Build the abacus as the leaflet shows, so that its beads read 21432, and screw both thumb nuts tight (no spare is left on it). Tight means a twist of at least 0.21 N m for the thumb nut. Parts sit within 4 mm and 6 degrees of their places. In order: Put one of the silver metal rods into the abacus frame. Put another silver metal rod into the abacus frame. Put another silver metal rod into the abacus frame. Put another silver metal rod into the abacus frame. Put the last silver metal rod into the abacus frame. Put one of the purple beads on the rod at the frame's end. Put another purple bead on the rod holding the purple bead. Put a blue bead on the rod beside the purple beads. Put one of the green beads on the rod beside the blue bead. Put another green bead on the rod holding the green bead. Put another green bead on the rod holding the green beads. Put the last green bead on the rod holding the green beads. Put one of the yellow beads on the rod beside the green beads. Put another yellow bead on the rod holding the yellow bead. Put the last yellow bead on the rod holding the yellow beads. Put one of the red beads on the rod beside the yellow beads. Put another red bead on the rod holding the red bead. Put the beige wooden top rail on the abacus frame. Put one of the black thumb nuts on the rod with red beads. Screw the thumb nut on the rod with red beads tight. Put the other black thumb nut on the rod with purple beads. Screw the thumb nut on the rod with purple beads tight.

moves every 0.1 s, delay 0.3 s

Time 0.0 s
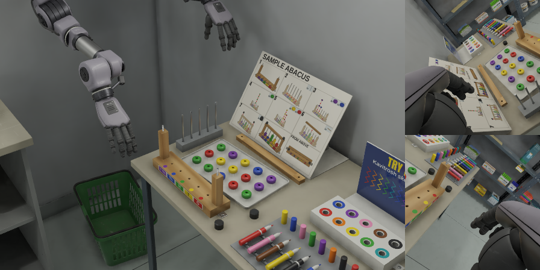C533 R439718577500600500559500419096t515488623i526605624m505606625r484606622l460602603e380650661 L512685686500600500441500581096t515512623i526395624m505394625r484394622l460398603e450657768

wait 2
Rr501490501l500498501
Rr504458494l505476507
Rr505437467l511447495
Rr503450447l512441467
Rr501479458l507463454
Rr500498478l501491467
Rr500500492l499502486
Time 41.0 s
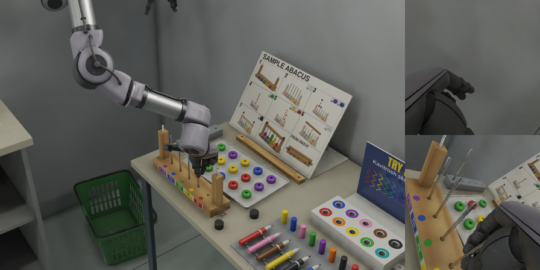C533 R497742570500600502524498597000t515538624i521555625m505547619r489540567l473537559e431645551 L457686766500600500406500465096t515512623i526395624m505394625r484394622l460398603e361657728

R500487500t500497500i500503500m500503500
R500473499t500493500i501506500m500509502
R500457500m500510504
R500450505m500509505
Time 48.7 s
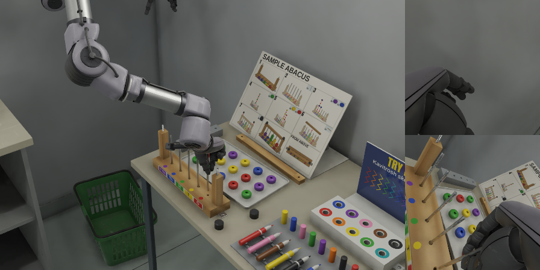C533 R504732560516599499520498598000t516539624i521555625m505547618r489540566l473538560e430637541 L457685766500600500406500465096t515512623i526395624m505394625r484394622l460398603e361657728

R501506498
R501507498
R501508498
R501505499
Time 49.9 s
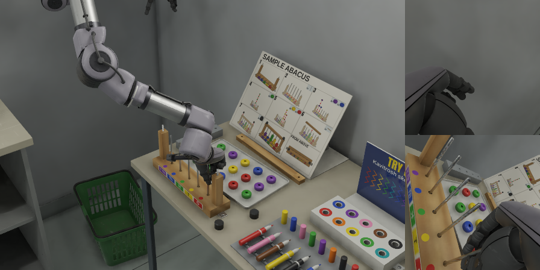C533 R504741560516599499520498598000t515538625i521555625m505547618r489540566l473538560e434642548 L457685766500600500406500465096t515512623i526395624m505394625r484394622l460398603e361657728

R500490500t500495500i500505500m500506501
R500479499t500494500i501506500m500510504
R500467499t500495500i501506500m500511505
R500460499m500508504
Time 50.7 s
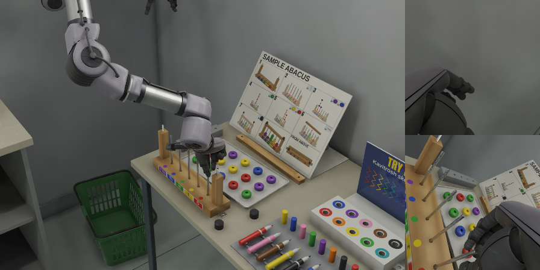C533 R504729560516599498520499598016t515531625i522563625m505560624r489540566l473538560e429634539 L457685766500600500406500465096t515512623i526395624m505394625r484394622l460398603e361657728

R500487501
hold
hold
R500500500
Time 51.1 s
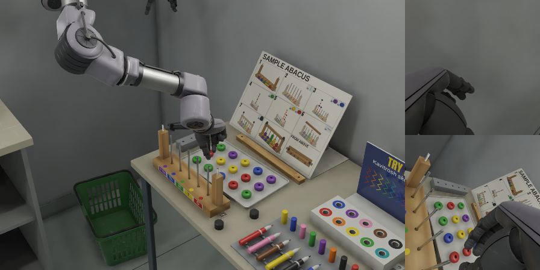C533 R504715560516599498520498598018t515531625i522564625m505563625r489540566l473538560e430620528 L457686766500600500406500465096t515512623i526395624m505394625r484394622l460398603e361657728

hold
B505493500
B512481500
B521468500
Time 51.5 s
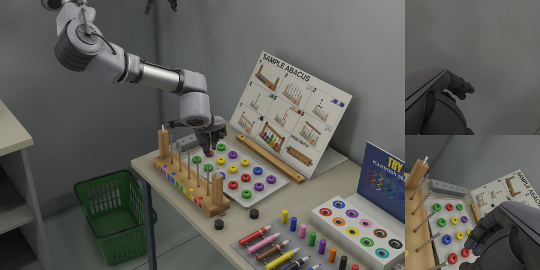C533 R504714560516599499520498598018t515531625i522564625m505563625r489540566l473538560e430618527 L457685766500600500406500465096t515512623i526395624m505394625r484394622l460398603e361657728

B528458500
B532453500
B532451500
B529455500
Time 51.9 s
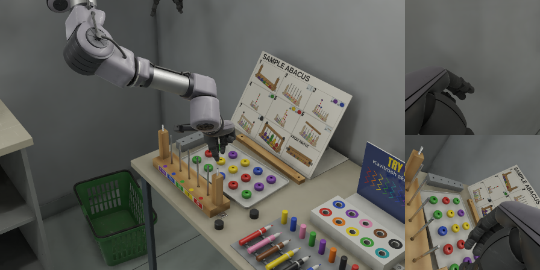C533 R513714554516599499520498598018t515531625i522564625m505563625r489540566l473538560e436618522 L466686759500600500406500465096t515512623i526395624m505394625r484394622l460398603e368657723

B524464500
B517475500
B508488500
hold
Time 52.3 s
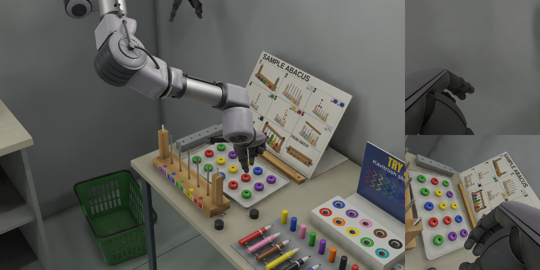C533 R532714540516599499520498598018t515531625i522564625m505563625r489540566l473538560e455618508 L485686746500600500406500465096t515512623i526395624m505394625r484394622l460398603e387657710

hold
hold
hold
hold
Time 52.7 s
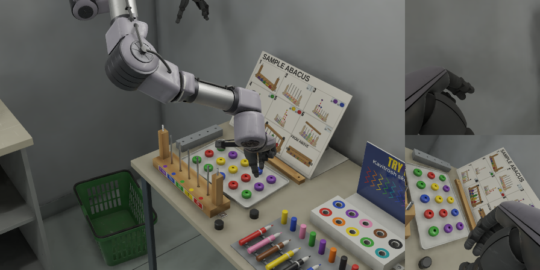C533 R536714537516599499520498598018t515531625i522564625m505563625r489540566l473538560e462618504 L489685743500600500406500465096t515512623i526395624m505394625r484394622l460398603e394657705

hold
R500502500 L500502500
R500508500e500508500 L500508500e500508500
R500514500e500514499 L500514500e500515500
R500516500e501516499 L500516500e500518501
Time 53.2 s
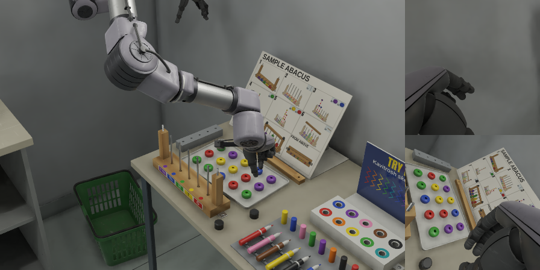C533 R536714537516599499520498598018t515531625i522564625m505563625r489540566l473538560e462618504 L489686743500600500406500465096t515512623i526395624m505394625r484394622l460398603e393657705

R500512500e500512499 L500512500e500513501
hold
hold
hold
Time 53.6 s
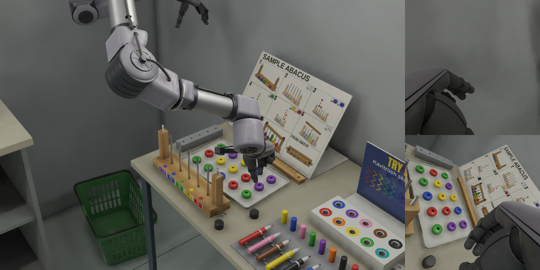C533 R536719537516599499520498598018t515531625i522564625m505563625r489540566l473538560e462623504 L489691743500600500406500465096t515512623i526395624m505394625r484394622l460398603e393662705

hold
R499505511t500499500m500501500
R497510523500501501500t500496500i500504500m500504500
R495515537500502502500t500492500i501508500m500508500
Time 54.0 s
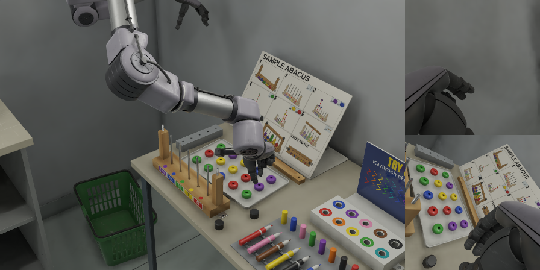C533 R536720537516599499520498598018t515531625i522564625m505563625r489540566l473538560e462625504 L489692743500600500406500465096t515512623i526395624m505394625r484394622l460398603e393663705

R494517543500502503500t500490500i501510500m500510500
R494519549501502503500t500491500i501508500m500508500
R493520550501502503500m500505500
R493520549500502502500
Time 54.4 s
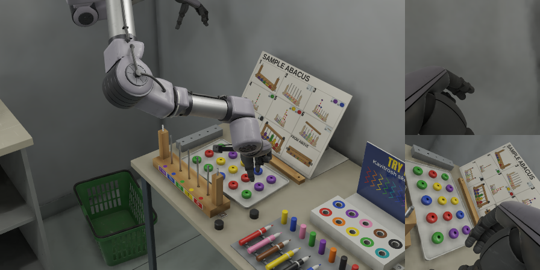C533 R535724547514599499522498598029t515525625i522569625m505569625r489540566l473538560e458633509 L489692743500600500406500465096t515512623i526395624m505394625r484394622l460398603e393663705

R493520550500503502500
R493520550500503503500
R493519549500502503500
R494519548500502502500
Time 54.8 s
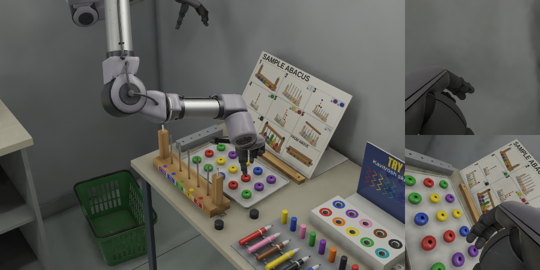C533 R532734571509600499525498597043t515518625i523575625m505576625r489540566l473538560e451654531 L489692743500600500406500465096t515512623i526395624m505394625r484394622l460398603e393663705

R494519549501502502500
R493520550501502503500
R493519548500502503500
R494519546500502502500
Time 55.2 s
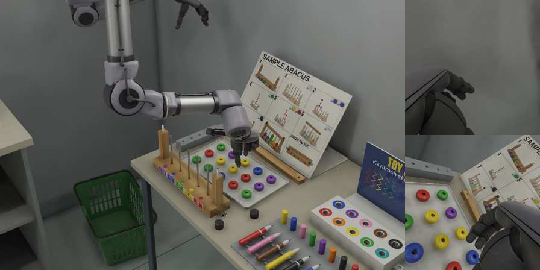C533 R529741588506600499528499596043t515518625i523575625m505576625r489540566l473538560e449663547 L489692743500600500406500465096t515512623i526395624m505394625r484394622l460398603e393663705

R494518545500502502500
R495515538500502502500
R496510527
R498505513
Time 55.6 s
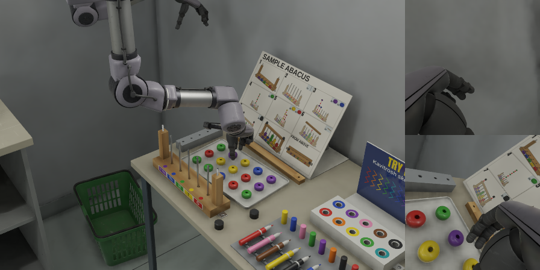C533 R526749609502600500531499595043t515518625i523575625m505576625r489540566l473538560e449667568 L489692743500600500406500465096t515512623i526395624m505394625r484394622l460398603e393663705

R500501504500500500500
R500500500
hold
hold
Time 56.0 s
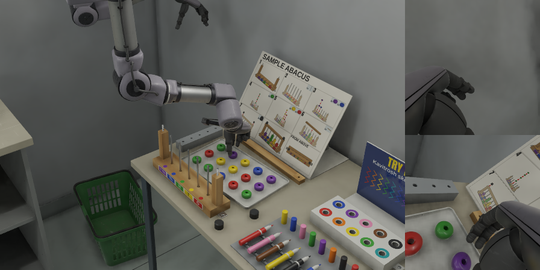C533 R525753618500600500532500595043t515518625i523575625m505576625r489540566l473538560e450668579 L489692743500600500406500465096t515512623i526395624m505394625r484394622l460398603e393663705

hold
R501509499t500506500i500497500m500497500
R501516499t500507500i499494500m500493500
R501516500t500507500i499494500
R500511500t500505500m500495500
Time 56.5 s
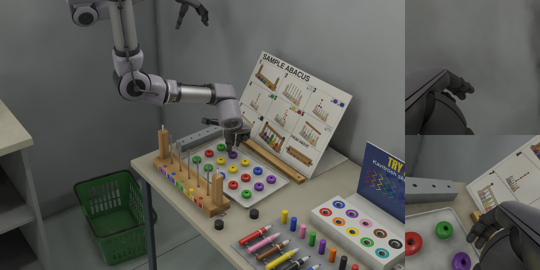C533 R525753618500600500532500595043t515518625i523575625m505576625r489540566l473538560e450668579 L489692743500600500406500465096t515512623i526395624m505394625r484394622l460398603e393663705

R500505500t500504500i500496500m500496500
Rt500503499i500499500m500499500
Rt501507498i500497499m500498499r500500498l500500498
Rt501510497i500496499m500497498r500500497
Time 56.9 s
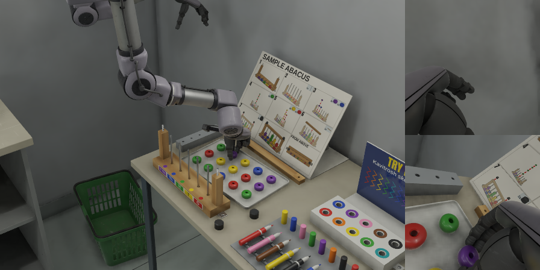C533 R525759618500600500532500595028t515526625i522569625m505568625r489540566l473538560e454668580 L489692743500600500406500465096t515512623i526395624m505394625r484394622l460398603e393663705

R499499500r500500497l500500497
R498489499i500494499m500495499r500500497
R493478498r500500497l500500498
R481471494500501500500t500509498r500500497l500500498
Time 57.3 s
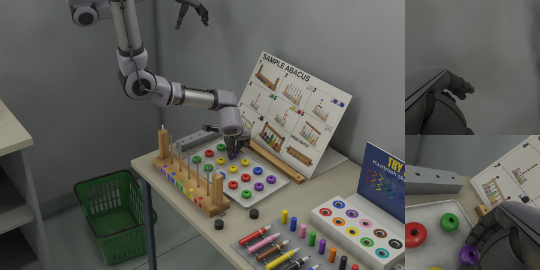C533 R525759618500600500532500595026t515528624i522569625m505568625r489540564l473538558e454668580 L489692743500600500406500465096t515512623i526395624m505394625r484394622l460398603e393663705

R467470489500502501500t500510498r500500497l500500498
R459471486500503501500r500501497l500501498
R457471485t501510498l500501498
R458472486500502500500
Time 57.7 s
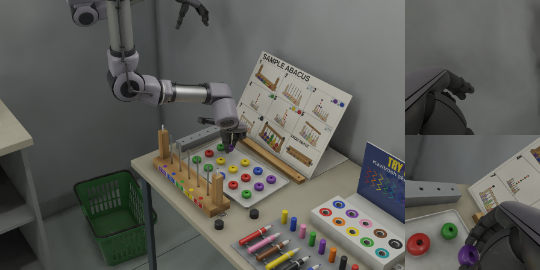C533 R520750616500600500533500594025t515528624i522568625m505567625r489540560l473538555e446668578 L489692743500600500406500465096t515512623i526395624m505394625r484394622l460398603e393663705

R458472486500502500500r500501498l500501498
R457472486500503500500
R457472485
R458472486501502501500
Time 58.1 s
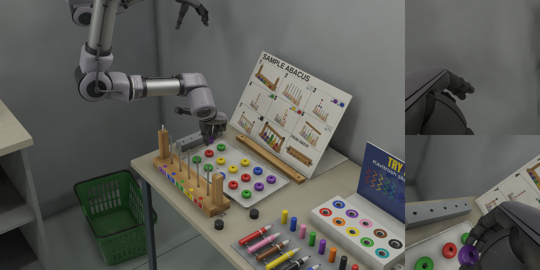C533 R503738610500600500536500593025t515528624i522568625m505567625r488541558l473539553e425664572 L489692743500600500406500465096t515512623i526395624m505394625r484394622l460398603e393663705

R459474486501502501500
R467479489500502501500
R476484492
R488491496
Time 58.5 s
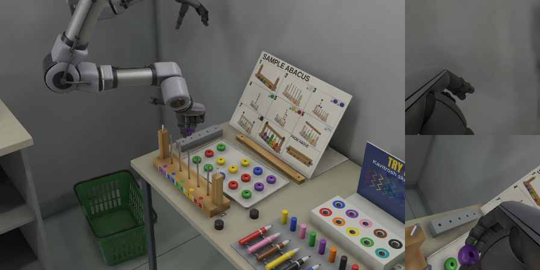C533 R485726605500600500539500592025t515528624i522568625m505567625r488542556l472540551e405655568 L489692743500600500406500465096t515512623i526395624m505394625r484394622l460398603e393663705

hold
R500500500
hold
hold
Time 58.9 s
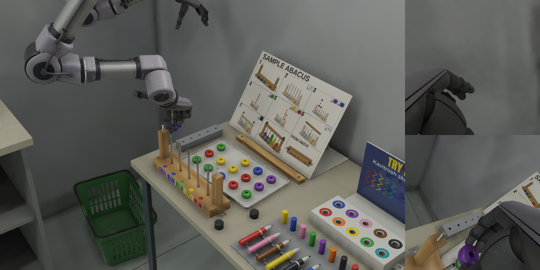C533 R477720602500600500541500591025t515528624i522568625m505567625r488542556l472540551e394648567 L489692743500600500406500465096t515512623i526395624m505394625r484394622l460398603e393663705

hold
R495503497
R491506495
R491508495
R496508498
R499510500
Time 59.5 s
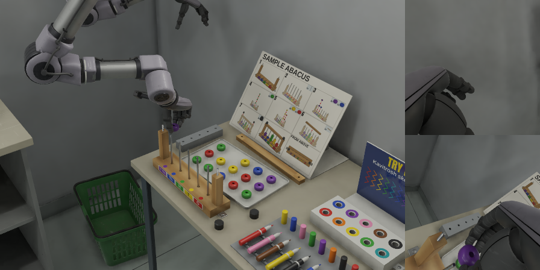C533 R476721601500600500541500591025t515528624i522568625m505567625r488542556l472540551e394647566 L489692743500600500406500465096t515512623i526395624m505394625r484394622l460398603e393663705

R500512500
R500516500
R500518500t502510498i499494499m500495498r500501500l500501499
R500513500
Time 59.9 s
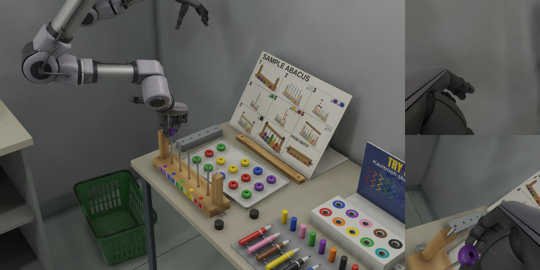C533 R474724600500600500541500591025t515528624i522568625m505567625r488542556l472540551e393646565 L489692743500600500406500465096t515512623i526395624m505394625r484394622l460398603e393663705

hold
hold
hold
R500511500t501505499i500497499m500498499
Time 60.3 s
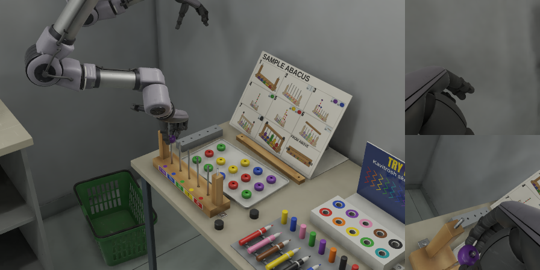C533 R474731600499600500540500591025t515527624i522568625m505567625r488543556l472541551e395648564 L489692743500600500406500465096t515512623i526395624m505394625r484394622l460398603e393663705

R500521500t499500500i500499500m500499500
R500527500t500499500i500501500m500501500
R500524500i500501500
R500518500t501500500i500501500m500501500
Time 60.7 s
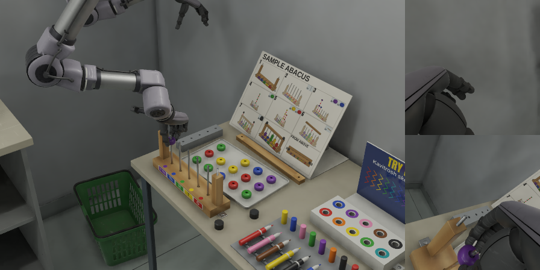C533 R474735600499600500541500591026t515526625i522568625m505567625r488543556l472541551e397649564 L489692743500600500406500465096t515512623i526395624m505394625r484394622l460398603e393663705

R500508500t500499500i500502500m500502500
R500493500t500495500i500505500m500505500
R500477500t500492500i501506500m500507500r500498505l500498504
R502462499t500494500r500499505l501497505
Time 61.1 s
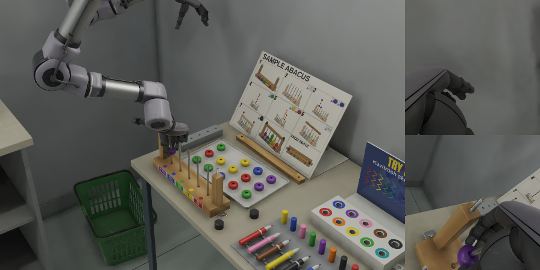C533 R474742600500600500541500591029t516525625i523570625m505568625r488543556l472541551e400651564 L489692743500600500406500465096t515512623i526395624m505394625r484394622l460398603e393663705

R506455498r500499505l501498506
R520461492500498500500r500499505l500499505
R536473487500495500500r500499505
R548488483500494500500l500500502
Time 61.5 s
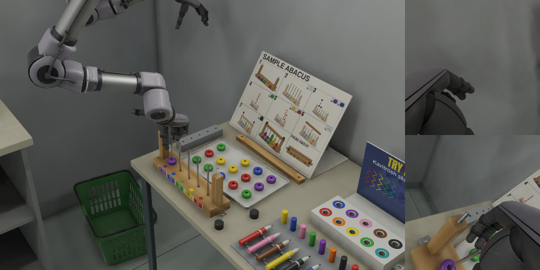C533 R475729600500600500541500591042t515518625i523576626m505575625r488541561l473538556e395648563 L489692743500600500406500465096t515512623i526395624m505394625r484394622l460398603e393663705

R550501482500494500500
R548513482500494500500
R547518483500493500500
R545522484500493500500
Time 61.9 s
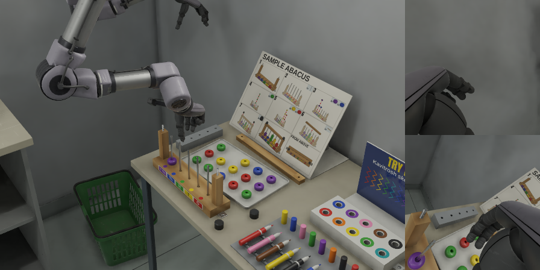C533 R489722595500600500535500594043t515518625i523576626m505576625r489540566l473538559e406652552 L489692743500600500406500465096t515512623i526395624m505394625r484394622l460398603e393663705

R544526484500493500500
R542527485500494500500
R543527485500494499500
R544527484500494499500
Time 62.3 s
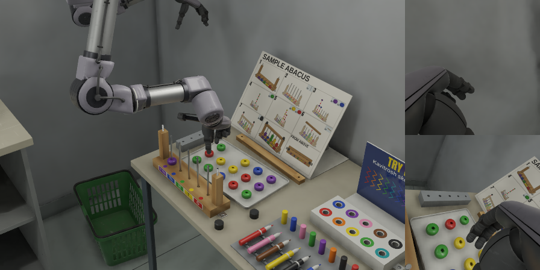C533 R509731587499600500525500597043t515518625i523576626m505576625r489540566l473538559e430657541 L489692743500600500406500465096t515512623i526395624m505394625r484394622l460398603e393663705

R542526485500494500500
R542527485500493500500
R541525485500494499500
R533521487499495499500
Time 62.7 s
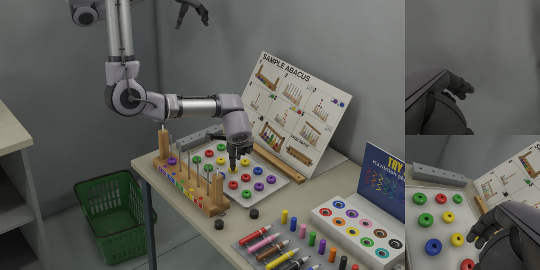C533 R528744580499600500515500599043t515518625i523576626m505576625r489540566l473538559e456661545 L489692743500600500406500465096t515512623i526395624m505394625r484394622l460398603e393663705

R522515491499497500500
R511509496499498500500
hold
hold
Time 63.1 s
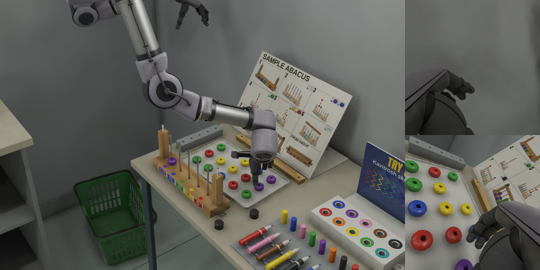C533 R543752575500600501508499600043t515518625i523576626m505576625r489540566l473538559e477659554 L489692743500600500406500465096t515512623i526395624m505394625r484394622l460398603e393663705

hold
R501500500
hold
R501504500t500504500i500496500m500497500
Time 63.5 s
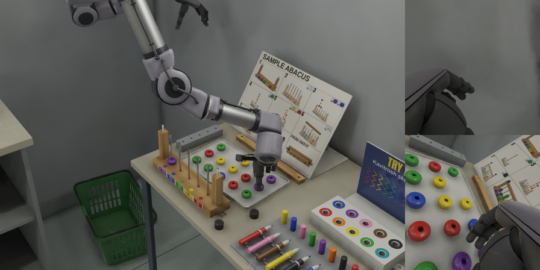C533 R543753575500600500507500600043t515518625i523576626m505576625r489540566l473538559e479659555 L489692743500600500406500465096t515512623i526395624m505394625r484394622l460398603e393663705

R501512500t500505500i499493500m500493500
R501516501t500505500i499495500m500491500
R501513501t500505500i499494500m500495500
R500508500t499505500i500495500m500496500
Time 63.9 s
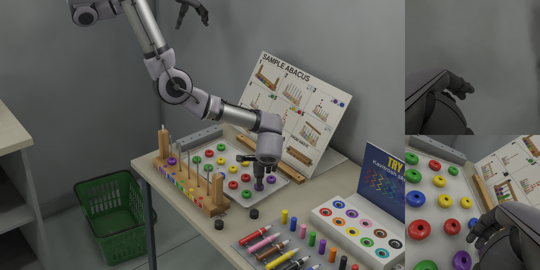C533 R544754574500600500507500600039t515520625i523574626m505574625r489540566l473538559e480659555 L489692743500600500406500465096t515512623i526395624m505394625r484394622l460398603e393663705

Rt500502500i500499500m500500501
Rt500504499i500498499m500498499
Rt501508498i500496499m500497499r500500497l500500498
Rt501510497i500494498m500495498
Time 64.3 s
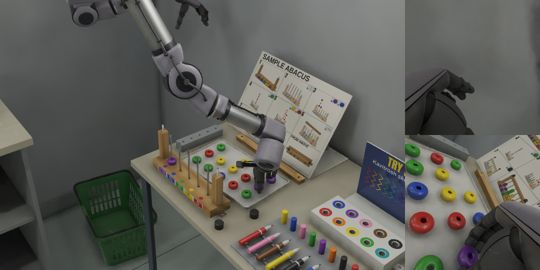C533 R544759575500600500507500600028t515525625i522568626m505567625r489540566l473538559e486657559 L489692743500600500406500465096t515512623i526395624m505394625r484394622l460398603e393663705

R500494500r500500497l500500497
R500482500t501510498i499493499m500494499r500500497
R494473501500501500500m500495499l500500498
R482468506500503500500r500500497l500500498
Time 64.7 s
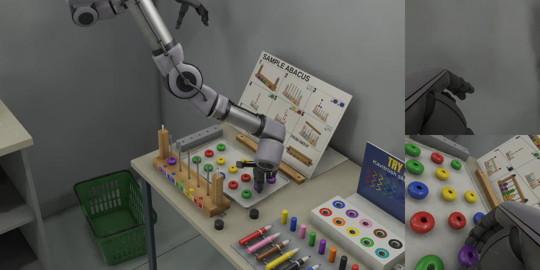C533 R544758575500600500507500600025t515526624i522568625m505566625r489540563l473538557e485658559 L489692743500600500406500465096t515512623i526395624m505394625r484394622l460398603e393663705

R469470512500504500500t501511497r500501497l500500498
R459475516501506501500
R455480518501507501500t501509498m500497499r500501498l500501498
R453481519501507500500r500501498l500501498
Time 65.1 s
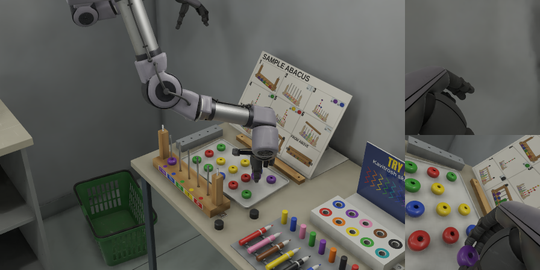C533 R540747576500600499510501600025t515526624i522567626m505565625r489541560l473538555e473660551 L489692743500600500406500465096t515512623i526395624m505394625r484394622l460398603e393663705

R452481520500507500500t501510498
R452481519500507500500r500501499l500501499
R453482519501507500500
R453482519501507500500
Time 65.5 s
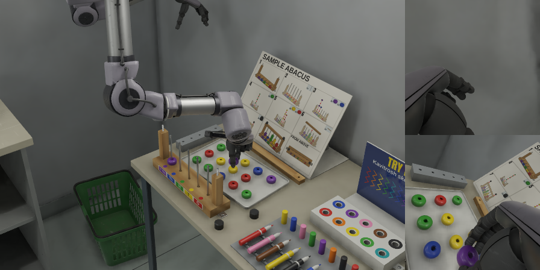C533 R519738585500600499520501598025t515526624i522567626m505565625r488542557l473539552e444661543 L489692743500600500406500465096t515512623i526395624m505394625r484394622l460398603e393663705

R454482518500507501500
R453482519500507501500
R455482518500506500500
R455482518500506500500t502509498l500501499
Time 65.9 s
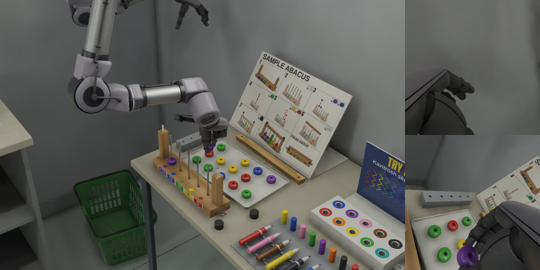C533 R502731592500600500529500596025t515526624i522567626m505565625r488543556l472540552e427659545 L489692743500600500406500465096t515512623i526395624m505394625r484394622l460398603e393663705

R462485515500506500500
R470488512500505500500
R481492507
R491496503500501501500
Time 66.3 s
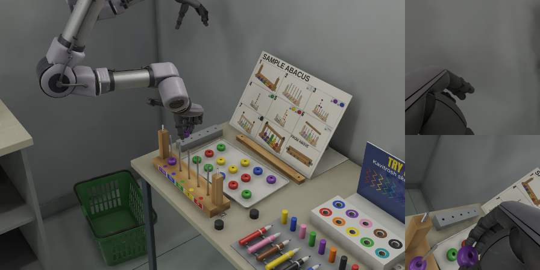C533 R483723599500600500537500593025t515526624i522567626m505565625r488543556l472540551e404653557 L489692743500600500406500465096t515512623i526395624m505394625r484394622l460398603e393663705

hold
hold
hold
hold
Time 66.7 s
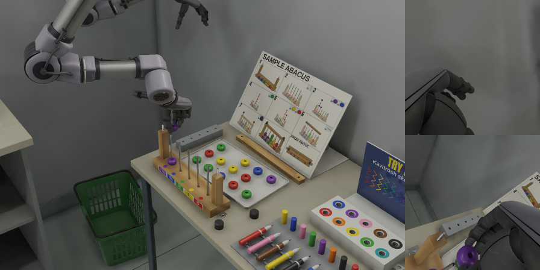C533 R477720602500600500541500591025t516526624i522567626m505565625r488543556l472540551e394647567 L489692743500600500406500465096t515512623i526395624m505394625r484394622l460398603e393663705

hold
R500501501
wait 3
R496502498
R492505496
